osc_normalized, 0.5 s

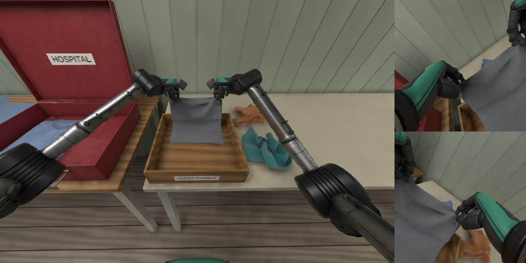R 711 -93 189, 37 13 -92, 91 14 39, 0, tips 16 44 122, 23 57 126, 3 58 126, -13 50 121, -28 52 109. L 710 100 186, 38 -12 -92, -91 11 -39, 1, tips 17 -44 122, 22 -60 126, 4 -59 125, -12 -53 122, -28 -54 109. Base. Head 0 33. Camera 157 0 476, 74 0 -67, 0 -100 0

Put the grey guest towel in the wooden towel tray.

[0.062, 0.005, -0.181, -0.002, 0.021, 0.002, 1.00, 0.000, 0.000, 0.000, 0.000, 0.000, 0.000, 0.000, 0.000, 0.000, 0.000, 0.000, 0.000, 0.000, 0.000, 0.000, 0.065, 0.003, -0.166, 0.001, 0.013, 0.003, 1.00, 0.000, 0.000, 0.000, 0.000, 0.000, 0.000, 0.000, 0.000, 0.000, 0.000, 0.000, 0.000, 0.000, 0.000, 0.000, 0.000, 0.000, 0.000, 0.000, 0.000]
